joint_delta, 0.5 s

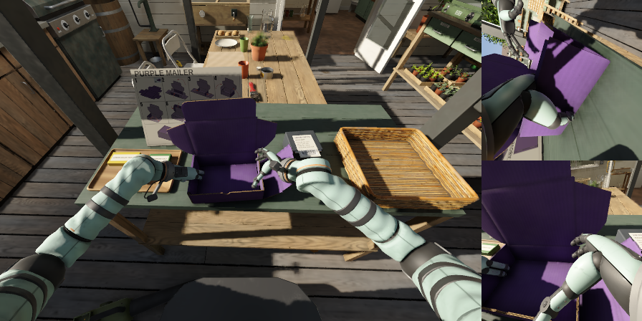R joints 30 36 -36 120 47 -68 104, 466 -38 123, 5 75 -66, 99 -12 -6, 81, tips 11 -32 89, 12 107 91, -12 99 105. L joints 25 39 -24 98 89 -63 -50, 496 163 19, 41 -10 -91, -10 98 -15, 10, tips 12 -28 104, 18 -50 104, 4 -51 105. Torso joints 257. Base. Head 0 45. Camera 126 -1 579, 63 0 -78, 0 -100 0

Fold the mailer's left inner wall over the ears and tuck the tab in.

R500500500501500499501500t500500500i500500500m500500500 L509506480522441482548497t501498500i500500500m500501500 B500500500 E501500
